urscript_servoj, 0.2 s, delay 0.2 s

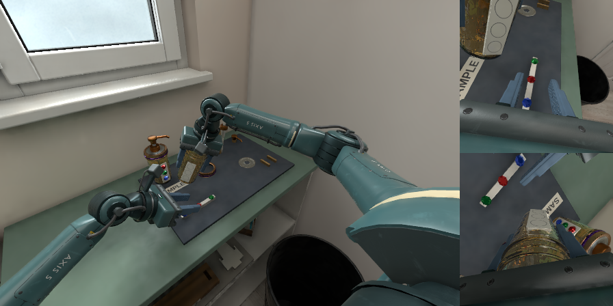R joints 68 42 -62 85 -100 78 -122, 571 -186 113, 22 33 -92, 30 87 39, 65. L joints 49 12 -62 87 -111 50 -25, 478 -139 62, 15 -80 -58, -98 -18 0, 43. Torso joints 377. Base. Head -31 36. Camera 105 -45 501, 69 -42 -59, -51 -86 0
servoj([1.1938, 0.7291, -1.0882, 1.4872, -1.7420, 1.3690, -2.1291]) # right
rq_move(103) # right
servoj([0.8465, 0.2160, -1.0828, 1.5228, -1.9460, 0.8686, -0.4378]) # left
rq_move(155) # left
set_torso([0.377])
set_base([0.000, 0.000, 0.0000])
set_head([-0.5402, 0.6265])

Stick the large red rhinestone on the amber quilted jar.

servoj([1.0689, 0.8601, -0.9789, 1.5901, -1.6662, 1.1971, -1.8709]) # right
rq_move(120) # right
servoj([0.8482, 0.1489, -1.0975, 1.4082, -1.9348, 0.8323, -0.4972]) # left
rq_move(185) # left
